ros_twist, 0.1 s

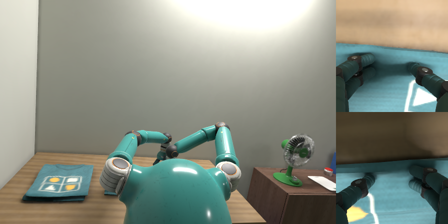R 362 -53 23, -1 0 -100, 6 100 0, 50, tips 0 -34 145, 12 33 146, -12 33 146. L 594 -68 22, -1 0 -100, -6 -100 0, 50, tips 0 34 145, 12 -33 147, -12 -33 147. Base. Camera -681 251 669, 96 -23 -18, -21 -97 14

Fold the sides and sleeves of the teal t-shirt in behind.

right_twist: {linear: {x: 0.000, y: 0.000, z: -0.012}, angular: {x: 0.00, y: 0.00, z: 0.00}}
right_gripper: {position: 0.050}
right_thumb: {thumb_x: 0.000, thumb_y: 0.000, thumb_z: 0.000}
right_index: {index_x: 0.000, index_y: 0.000, index_z: 0.000}
right_middle: {middle_x: 0.000, middle_y: 0.000, middle_z: 0.000}
left_twist: {linear: {x: 0.000, y: 0.000, z: -0.008}, angular: {x: 0.00, y: 0.00, z: 0.00}}
left_gripper: {position: 0.050}
left_thumb: {thumb_x: 0.000, thumb_y: 0.000, thumb_z: 0.000}
left_index: {index_x: 0.000, index_y: 0.000, index_z: 0.000}
left_middle: {middle_x: 0.000, middle_y: 0.000, middle_z: 0.000}
cmd_vel: {linear: {x: 0.000, y: 0.000}, angular: {z: 0.00}}
